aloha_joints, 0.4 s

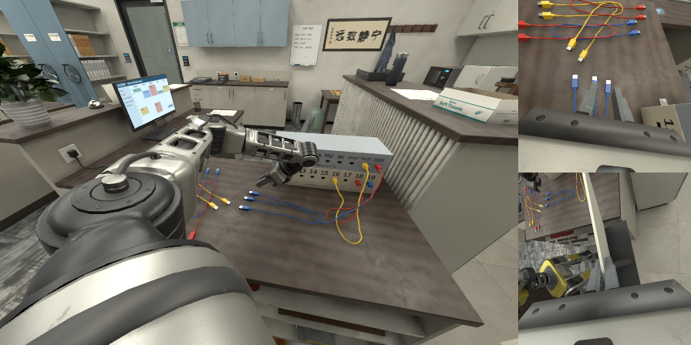R joints 131 65 -121 81 -41 89 -34, 452 -323 330, 4 58 -82, 77 -54 -35, 4. L joints 80 60 -98 87 62 -112 147, 391 487 99, -36 61 -71, 86 51 0, 28. Torso joints 458. Base. Head 55 35. Camera 91 72 498, 47 67 -57, 82 -57 0
[1.398, 1.050, -1.705, 1.512, 1.084, -1.953, 2.571, 0.25, 2.290, 1.137, -2.109, 1.412, -0.722, 1.547, -0.601, 0.04, 0.458, 0.000, 0.000, 0.000, 0.961, 0.612]

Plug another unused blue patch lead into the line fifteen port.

[1.301, 1.078, -1.723, 1.464, 1.117, -1.889, 2.676, 0.25, 2.283, 1.140, -2.111, 1.411, -0.718, 1.546, -0.605, 0.00, 0.462, 0.000, 0.000, 0.000, 0.960, 0.612]
